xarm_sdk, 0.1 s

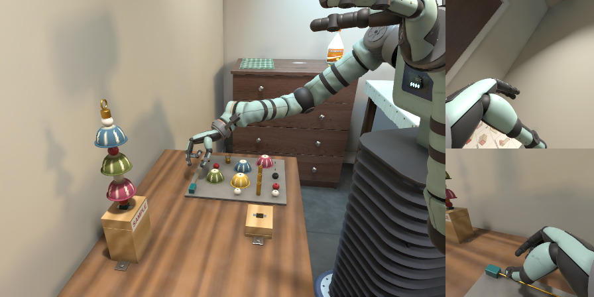R 656 -140 67, 27 68 -68, 95 -29 8, 13, tips 13 21 104, 13 57 106, 5 37 62. L 546 313 474, 94 -35 1, -33 -88 -34, 81, tips 13 10 103, 18 -89 104, 3 -90 105. Base. Camera 690 601 483, -13 -88 -45, -99 16 -1
right.set_servo_cartesian([655.7, -139.8, 66.9, 173.3, -46.9, 77.8])
right.set_gripper_position(142)
right.move_thumb(12.5, 21.0, 104.5)
right.move_index(12.6, 57.5, 105.7)
right.move_middle(5.1, 36.5, 62.5)
left.set_servo_cartesian([546.3, 313.4, 473.9, -89.1, -70.0, -111.5])
left.set_gripper_position(850)
left.move_thumb(12.7, 10.3, 103.3)
left.move_index(17.8, -89.0, 104.3)
left.move_middle(3.4, -89.5, 105.3)
base.move(0.0, 0.0, 0.0)

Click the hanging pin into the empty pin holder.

right.set_servo_cartesian([658.6, -133.5, 59.3, 179.5, -48.7, 72.7])
right.set_gripper_position(143)
right.move_thumb(12.3, 21.1, 104.6)
right.move_index(12.4, 57.9, 105.7)
right.move_middle(5.0, 36.5, 62.5)
left.set_servo_cartesian([546.5, 313.4, 473.9, -88.9, -69.9, -111.6])
left.move_thumb(12.7, 10.2, 103.3)
left.move_middle(3.4, -89.4, 105.3)
base.move(0.1, 0.2, 0.0)
